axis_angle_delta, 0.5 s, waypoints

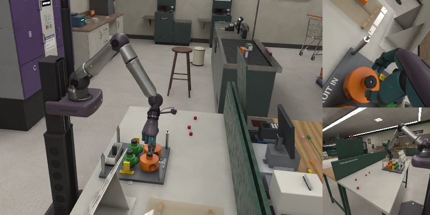R 528 -239 144, -3 3 -100, -1 -100 -3, 45, tips 15 17 125, 23 76 125, 7 77 125, -10 40 66, -21 39 59. Base. Camera 724 -1582 964, -11 91 -40, 99 13 4

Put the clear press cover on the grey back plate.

position: 11.5 -2.2 -1.0; rotation: -0.56 -0.73 -0.39 2.6; gripper: 4.5; thumb: 0.0 0.0 0.0; index: 0.1 0.1 0.0; middle: 0.0 0.0 0.0; ring: 0.0 0.0 0.0; little: 0.0 0.0 0.0
base: 0.0 0.0 0.0
